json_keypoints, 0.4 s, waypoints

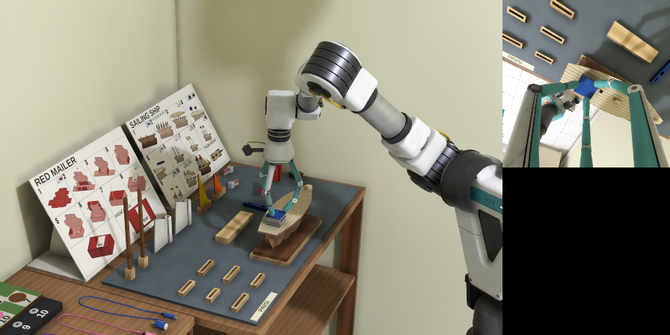R 237 -571 154, 1 -1 -100, -85 -52 0, 36, tips 0 -24 199, 22 12 199, -21 12 200. Base. Camera 1321 961 1118, -50 -76 -41, -84 54 1
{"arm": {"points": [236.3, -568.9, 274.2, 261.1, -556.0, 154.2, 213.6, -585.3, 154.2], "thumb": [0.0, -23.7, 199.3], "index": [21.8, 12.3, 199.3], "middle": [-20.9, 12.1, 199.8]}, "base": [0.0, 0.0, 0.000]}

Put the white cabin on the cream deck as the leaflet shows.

{"arm": {"points": [237.2, -570.6, 277.6, 255.3, -559.9, 157.6, 219.6, -581.9, 157.6], "thumb": [0.0, -17.0, 199.6], "index": [15.9, 8.8, 199.5], "middle": [-15.1, 8.5, 199.6]}, "base": [0.0, -0.2, 0.000]}
